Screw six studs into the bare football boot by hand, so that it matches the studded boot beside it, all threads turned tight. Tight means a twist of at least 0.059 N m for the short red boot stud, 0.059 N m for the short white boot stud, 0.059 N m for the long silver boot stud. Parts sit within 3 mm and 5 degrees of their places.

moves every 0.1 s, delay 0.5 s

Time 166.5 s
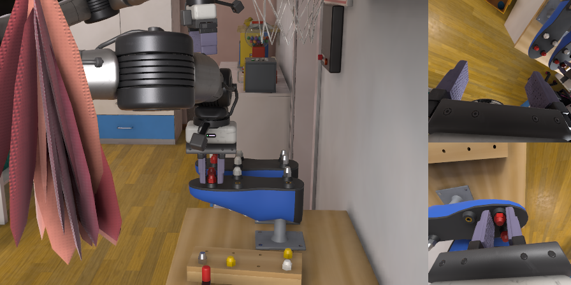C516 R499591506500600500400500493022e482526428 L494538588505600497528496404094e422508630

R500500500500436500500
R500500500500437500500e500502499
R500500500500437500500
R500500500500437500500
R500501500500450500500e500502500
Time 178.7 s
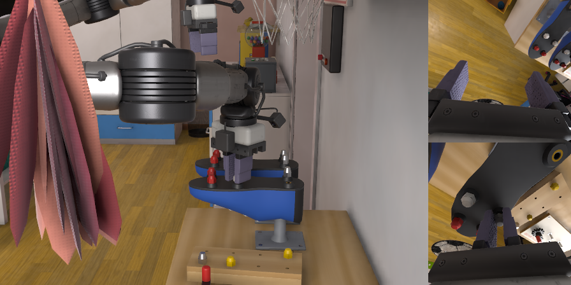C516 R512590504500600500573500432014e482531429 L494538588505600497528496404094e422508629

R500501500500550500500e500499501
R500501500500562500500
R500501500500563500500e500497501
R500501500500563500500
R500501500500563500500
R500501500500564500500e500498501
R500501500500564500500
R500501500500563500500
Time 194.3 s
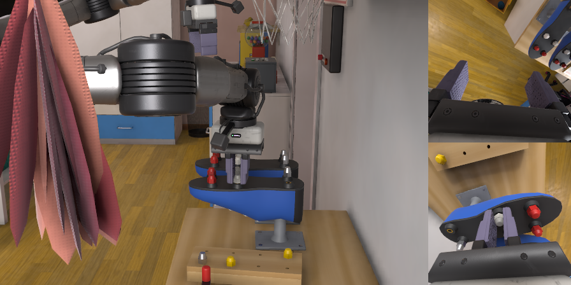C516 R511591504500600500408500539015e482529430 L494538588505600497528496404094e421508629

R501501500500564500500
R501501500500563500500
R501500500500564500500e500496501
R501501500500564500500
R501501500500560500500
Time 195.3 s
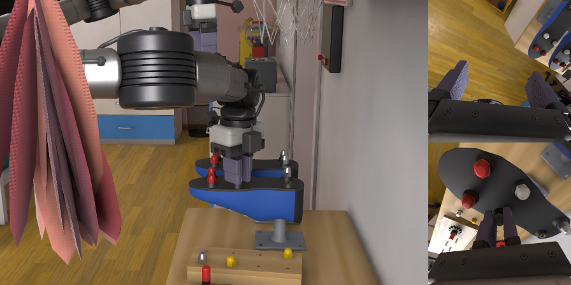C516 R511591504500600500587500550015e482527430 L493538588505600497528496404094e421507629

R500500500500500500510
R500500500500500500508
hold
hold
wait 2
R500500500500497500500
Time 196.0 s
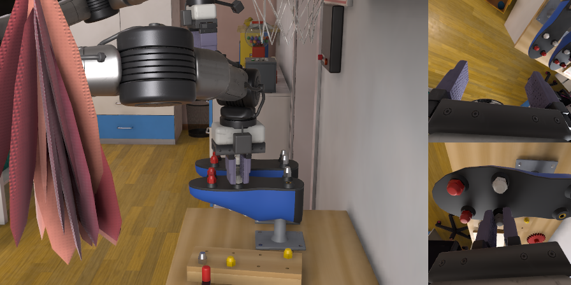C516 R511591504500600500598500517015e482525431 L494538588505600497528496404094e421507629

R500500500500482500500
R500500500500465500500
R500500500500450500500
R500500500500441500500e500501500
R500501500500437500500
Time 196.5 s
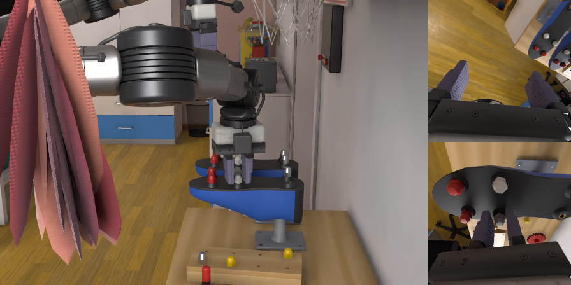C516 R511591504500600500598500519023e482525431 L494538588505600497528496404094e421507629

R500500500500437500500
R500500500500437500500e500504499
R500500500500436500500
R501500500500437500500e500502500
R501500500500437500500
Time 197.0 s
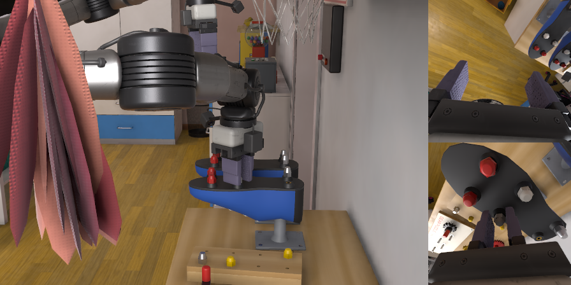C516 R511591504500600500559500581023e482527430 L494538588505600497528496404094e421507629

R500500500500436500500e500501500
R500500500500437500500 Le500503501
R500500500500437500500
R500500500500437500500e500502500
R500500500500436500500
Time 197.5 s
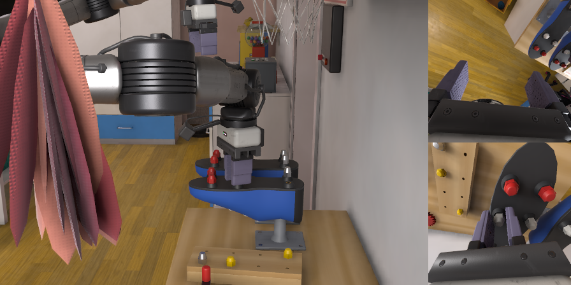C516 R512591505500600500444500583023e482529430 L494538588505600497528496404094e421508629

R500500500500436499500e500501499
R500500500500437500500
R500500500500437500500e500501500
R500501500500437500500
R500500500500436500500e500500500
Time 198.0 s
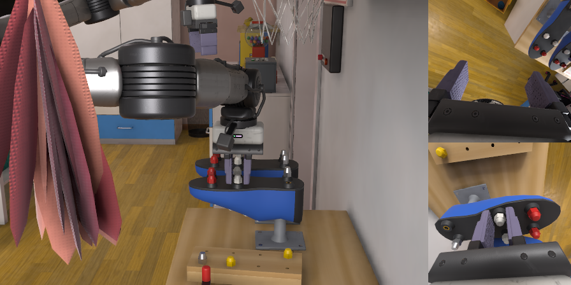C516 R512591504500600500400500497023e482530430 L493538588505600497528496404094e422508629

R500500499500437500500
R500499500500437500500
R500500500500437500500e500501499
R500500500500441500500
R500500500500461500500
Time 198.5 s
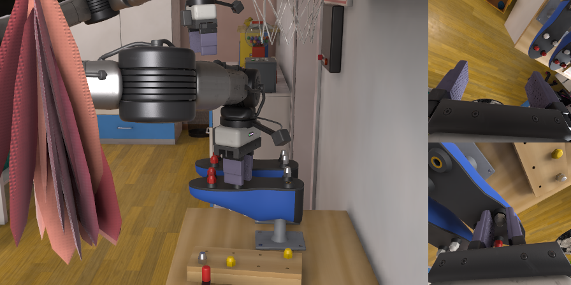C516 R512591505500600500459500409023e482531430 L494538588505600497528496404094e422508629

hold
hold
hold
R500501500500500500488
hold
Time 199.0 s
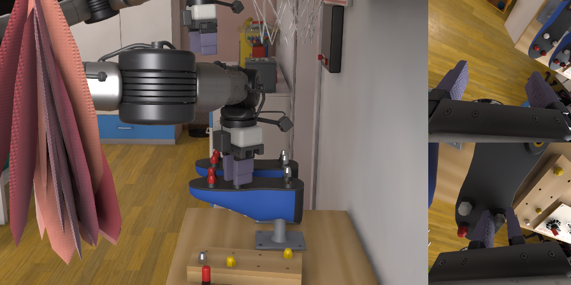C516 R512591504500600500560500420023e482531429 L494538588505600497528496404094e422508630

hold
hold
hold
hold
R500500500500513500500
R500500500500537500500e500497499
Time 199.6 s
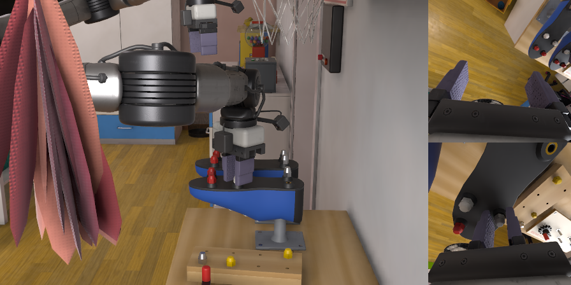C516 R512591504500600500565500424019e482532429 L494538588505600497528496404094e422508630

R500500500500556500500
R500500500500563500500e500496500
R500500500500563500500
R500500500500563500500
R500500500500564500500e500498500 Le500500499
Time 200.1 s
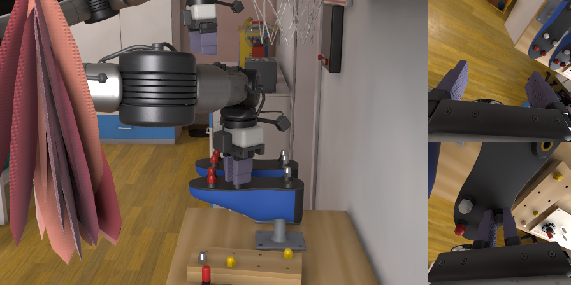C516 R512591504500600500546500411014e482531429 L494538588505600497528496404094e422508630

R500500500500563500500
R500500500500563500500
R500500500500563500500e500497501
R500500500500563500500
R500500500500564500500
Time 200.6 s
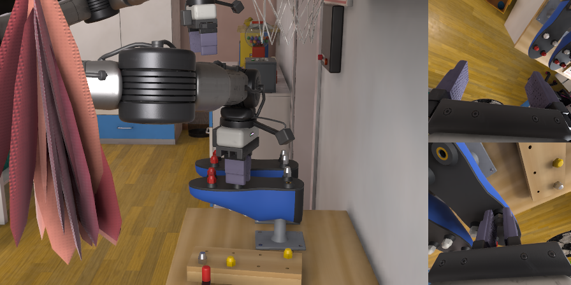C516 R512591504500600500441500419014e482531429 L494538588505600497528496404094e422508630

R500500500500564500500e500499500
R500500500500564500500
R501500500500563500500e500495502 Le500500500
R501500500500563500500
R501500500500564500500
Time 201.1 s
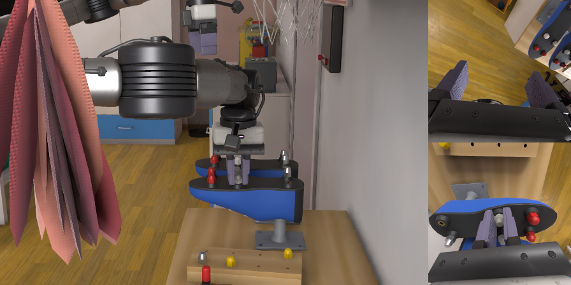C516 R511591504500600500402500517014e482530429 L493538588505600497528496404094e422508629

R501500500500564500500e500497501
R501500500500563500500
R501500500500563500500
R501500500500564500500e500497501
R501500500500564500500
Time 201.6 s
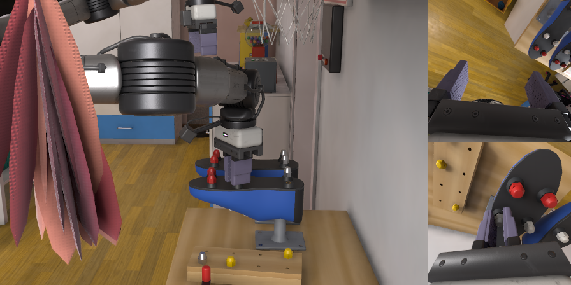C516 R511591504500600500473500596014e482529430 L493538588505600497528496404094e422508629

R501500500500560500500
R501500500500553500500e500495502
R501500500500538500500
R500500500500519500500
hold
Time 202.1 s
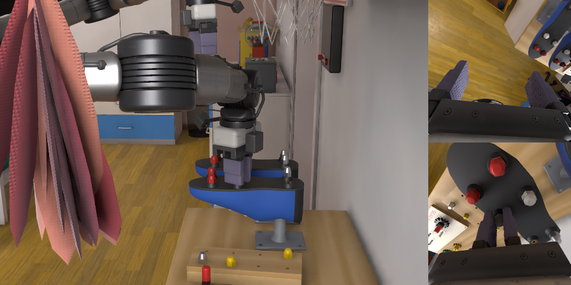C516 R511591504500600500574500567014e482527430 L493538588505600497528496404094e422507629

hold
R500500500500500500510
R500500500500500500508
hold
hold
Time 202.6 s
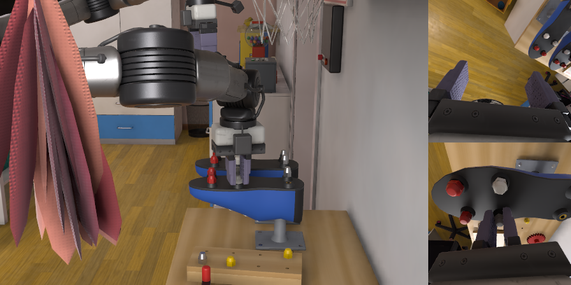C516 R511591505500600500598500517014e482526431 L494538588505600497528496404094e422508629

R500500500500497500500
R500500500500482500500
R500500500500464500500
R500500500500449500500
R500500500500441500500e500503499
R500500499500437500500
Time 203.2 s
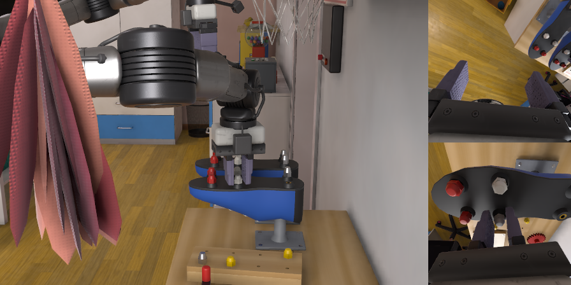C516 R512591504500600500598500519022e482526431 L494538588505600497528496404094e422508629

R500500500500437500500e500501500
R500500500500437500500
R500500500500437500500
R500500500500436500500e500500500
R500500500499436500500
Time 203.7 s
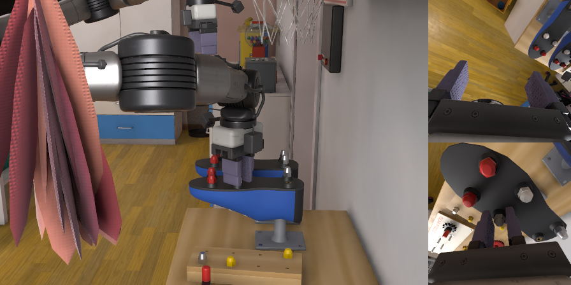C516 R512591504500600500550500587022e482528430 L494538588505600497528496404094e422507629

R500499500500437500500
R500501500500437500500
R500500500500436500500e500502500
R500500500500436500500
R501500500500437500500e500500500
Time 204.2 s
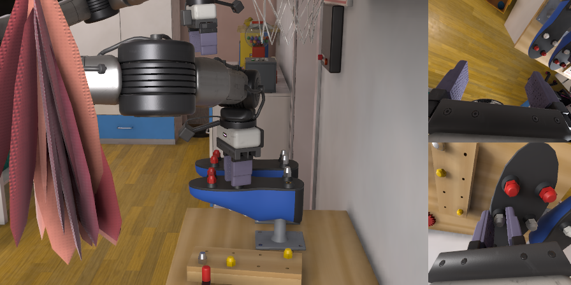C516 R512591504500600500444500583022e482528430 L494538588505600497528496404094e422507629

R500500500500437500500
R500500500500437500500
R500501500500437500500e500501500 Le499500500
R500500500500437500500 Le501504500
R500499500500436499500
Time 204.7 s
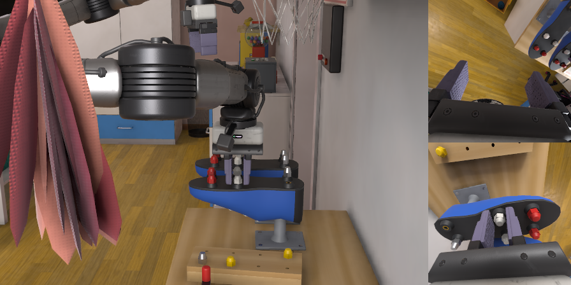C516 R512591504500600500400500497022e482530430 L494538588505600497528496404094e422508629

R500499500500436500500
R500500500500437500500e501502500
R500500500500436500500
R500500500500441500500e500500499
R500500500500461500500
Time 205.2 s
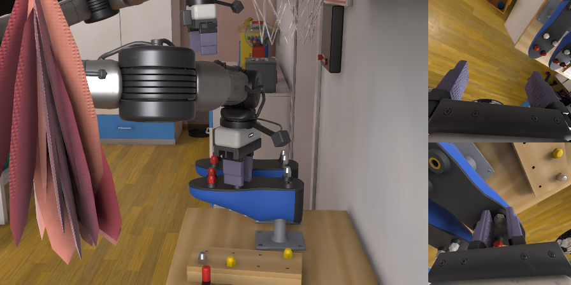C516 R512591504500600500469500405022e482531429 L493538588505600497528496404094e422508630

R500500500500484500500
hold
hold
R500500500500500500488
hold
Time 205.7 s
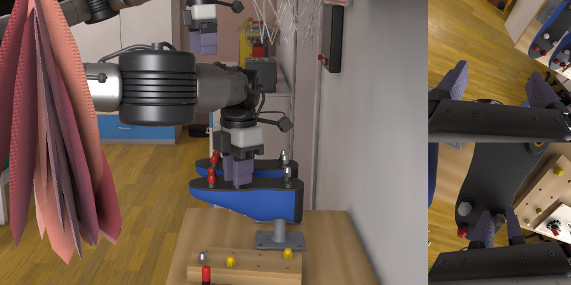C516 R512591504500600500563500422022e482532429 L494538588505600497528496404094e422508630

hold
hold
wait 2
R500500500500505500500
R500500500500525500500
R500500500500548500500e500498499
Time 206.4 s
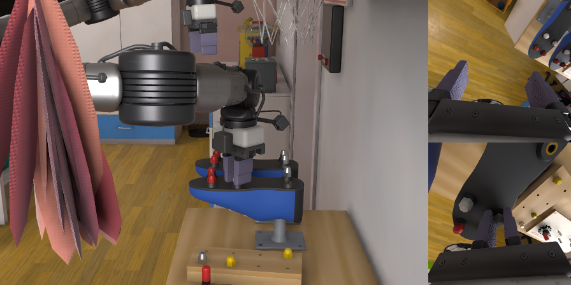C516 R512591504500600500565500424015e482532429 L494538588505600497528496404094e422508629

R500500500500560500500
R500501500500563500500e501497500
R500501500500563500500
R500501500500564500500e500497501 Le499500500
R500500500500563500500
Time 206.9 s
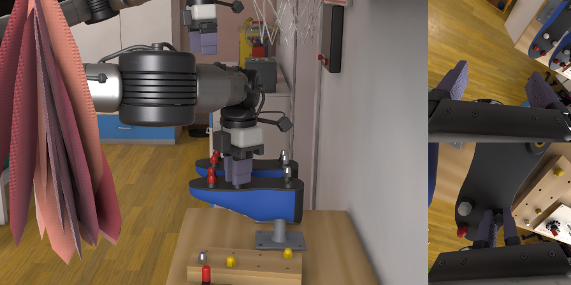C516 R512591504500600500546500411015e482532429 L494538588505600497528496404094e422508629

R500500500500563500500
R500500500500563500500e500497501
R500500500500564500500
R500501500500564500500
R500501500500564500500e500499500
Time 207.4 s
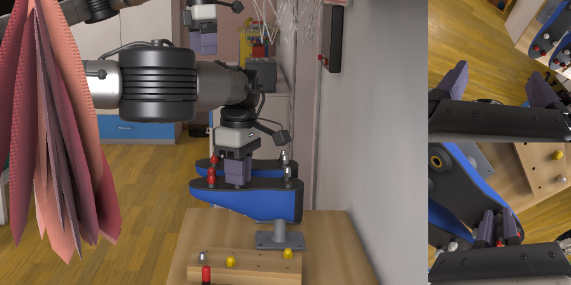C516 R512591504500600500441500419015e482531429 L494538588505600497528496404094e422508630

R500501500500564500500
R501501500500563500500e500497501
R501501500500563500500
R501501500500564500500e500498501
R501501500500564500500
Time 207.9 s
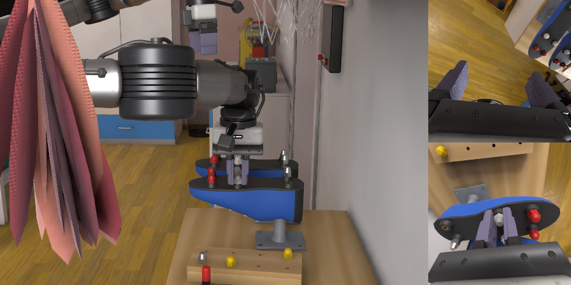C516 R511591504500600500404500528015e482530430 L494538588505600497528496404094e422508629

R501500500500561500500e500496501
R501500500500551500500
R501500500500539500500
R501500500500522500500
R500500500500510500500
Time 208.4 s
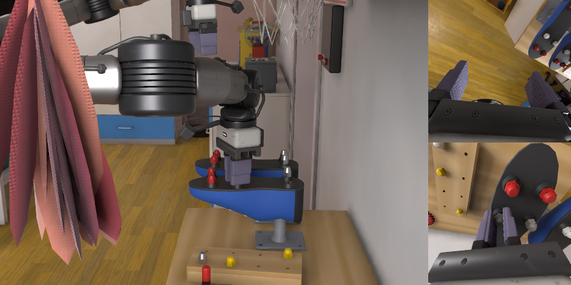C516 R511591504500600500484500599015e482529430 L493538588505600497528496404094e422508629

hold
hold
R500500500500501500510
hold
hold
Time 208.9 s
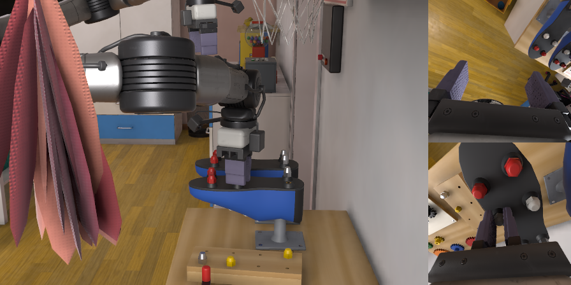C516 R512591504500600500539500592015e482528430 L494538588505600497528496404094e422508629

hold
R500499500500497500500
R499492499500480500500
R498484496500462500500e499490495
R491482483500451500500
R483486469500449500500
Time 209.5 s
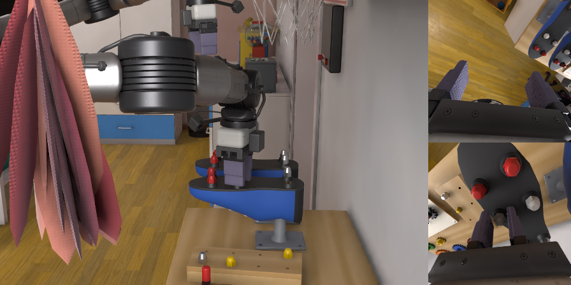C516 R512591504500600500540500592025e482528430 L494538588505600497528496404094e422508629

R477492458500449500500
R475498455500449500500e487495451
R475502455500449500500
R476507458499449500500
R480521465499449501500
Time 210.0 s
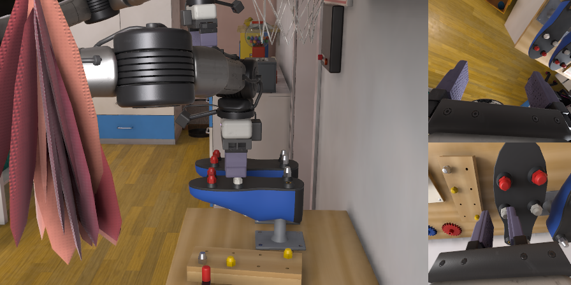C516 R509585500500600500488500599025e482525427 L494538588505600497528496404094e422508629

R486536476499451501500e492517481
R493546488500460501500e498521492
R498546497500472500500e501523502
R500537500500485500500e502520505
R500527500e502512505
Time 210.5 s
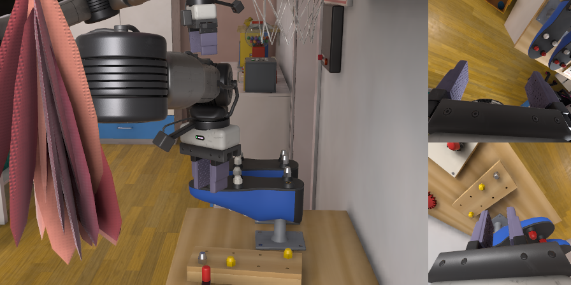C516 R497588476501600500410501544025e474526399 L494538588505600497528496404094e422508630

R500512500e501506503
Re500503500
R501500500
hold
R500501500
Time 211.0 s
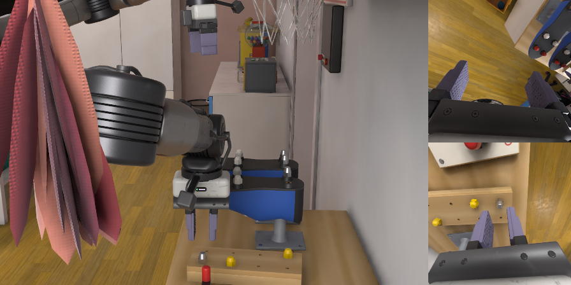C516 R495607473500600500400500502025e474535399 L493538588505600497528496404094e422508630

R500505500
R500510500
R500516500500501500500
R500519501
R499517501
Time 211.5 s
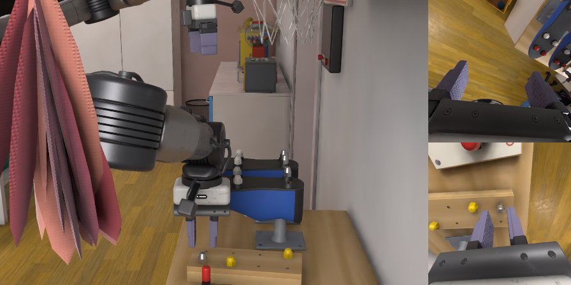C516 R495609473500600500400500502025e474536399 L494538588505600497528496404094e422508629

R500511500
R500505499
hold
R500500500
hold
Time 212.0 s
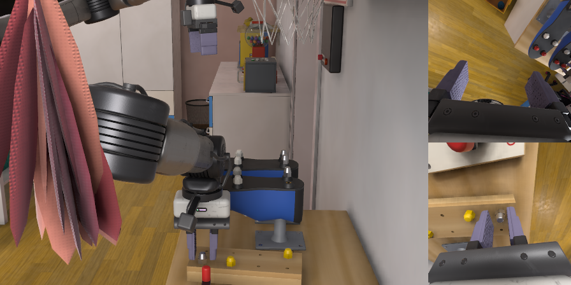C516 R495616474500600500400500503025e474541400 L494538588505600497528496404094e422508629

R500500500500500500475
hold
hold
hold
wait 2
R500500501
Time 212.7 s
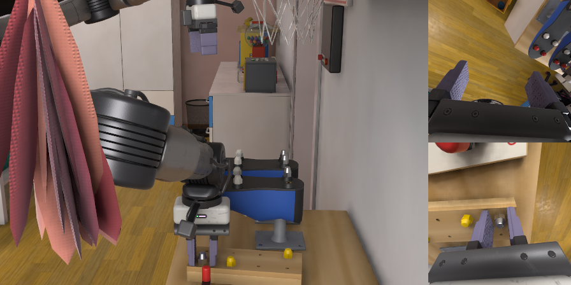C516 R495618473500600500400500503025e474541400 L494538588505600497528496404094e422508629

R501500503
R501500507
R502500512
R503500516
R503500517e506500515
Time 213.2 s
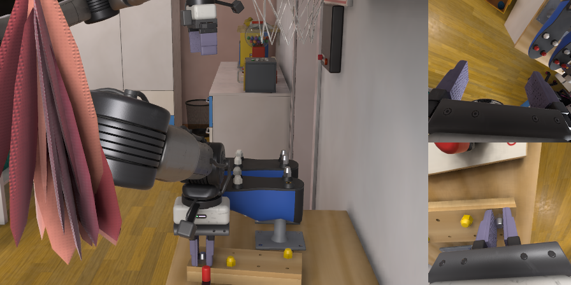C516 R495618473500600500400500503014e474541400 L494538588505600497528496404094e422508629

R503500516e506498515
R502500513
R502498509
R501490504
R500479501
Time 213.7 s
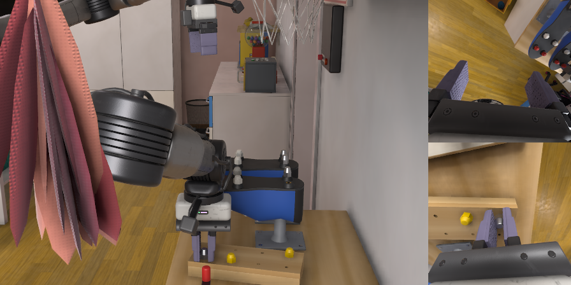C516 R496618479500600500400500503014e476542406 L494538588505600497528496404094e422508629

R500465500
R501453500500497500500
R500447500500484500500
R502447501500469500500e498469495
R512456506500458500500e501473505
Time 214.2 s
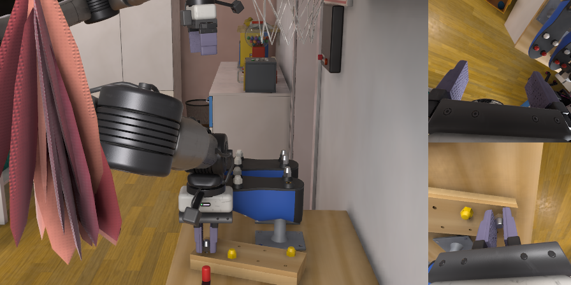C516 R496614483500600500400500503014e477540409 L493538588505600497528496404094e422508629

R525468513500453500500
R538483520500450500500
R545495524500450500500
R548500526500449500500e511506542
R550501526500449499500e509505545
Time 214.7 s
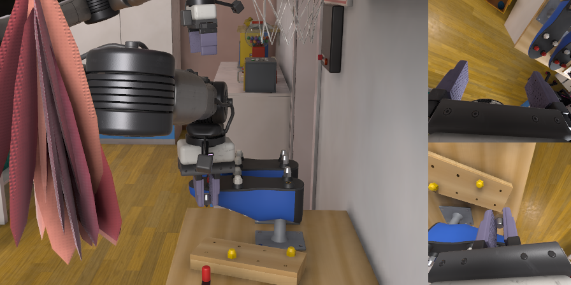C516 R498589484500600500406500466014e477526407 L493538588505600497528496404094e422509629

R549501525500449499500
R546501523500450499500
R537501519500450499500
R526501513500453499500
R513502506500469499500e500502516
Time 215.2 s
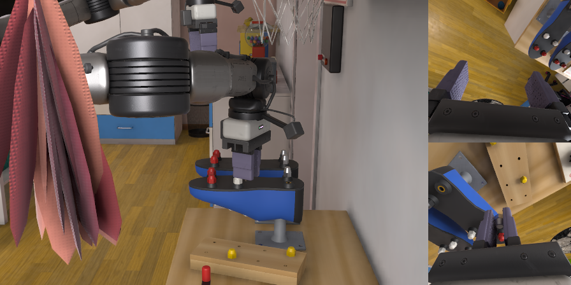C516 R520584496499600500467500406014e481527425 L493538588505600497528496404094e422508629

R505501501500487499500
hold
hold
R500504500
R500508500
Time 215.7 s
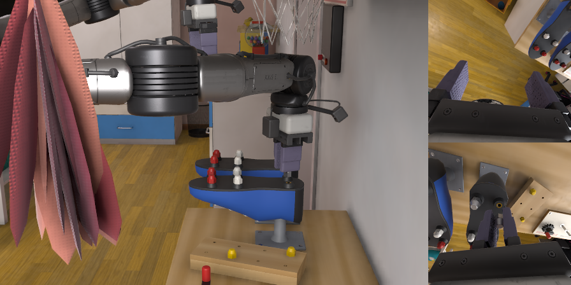C516 R536585505499600500543500410014e482531444 L494538588505600497528496404094e422508629

R500511500
R500510500
R500507500
R501505500
R501503500
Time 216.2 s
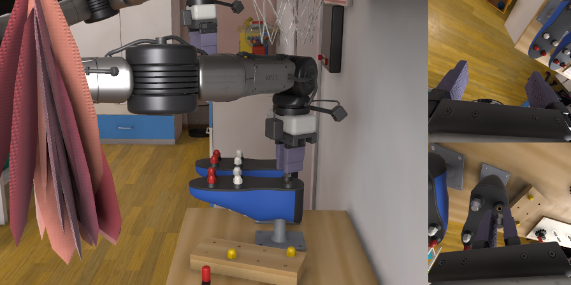C516 R536586505500600500545500411014e482531444 L494538588505600497528496404094e422508630

R500503500
R500502500
hold
hold
R500501500500525500500
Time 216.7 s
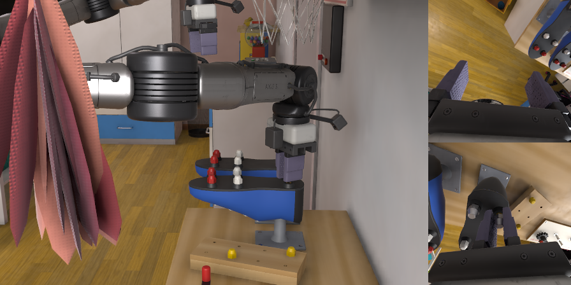C516 R536590505500600500545500411014e482534444 L494538588505600497528496404094e422508630

R500501500500550500500e500499500
R500501500500562500500
R500501500500563500500e501497502
R500501500500563500500
R500501500500563500500
R500501500500563500500e500499500
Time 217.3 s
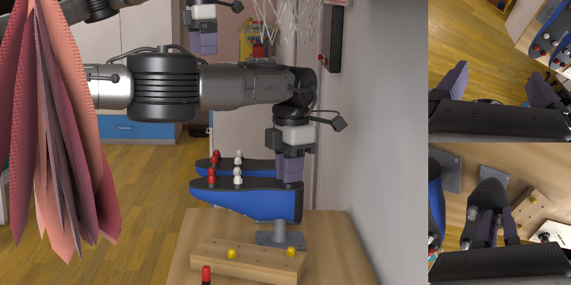C516 R536590505500600500524500403014e482534444 L494538588505600497528496404094e422508630

R500501500500564500500
R500501500500564500500e501497502
R500501500500563500500
R501501500500563500500
R501501500500564500500e500498501
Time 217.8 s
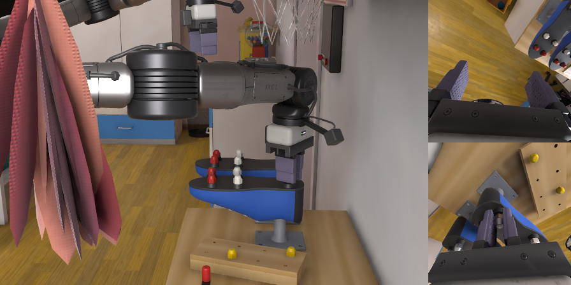C516 R536590504500600500424500435014e482533444 L493538588505600497528496404094e422508629

R501501500500563500500
R501501500500563500500
R501501500500564500500e500497501 Le500501500
R501501500500564500500
R501501500500564500500
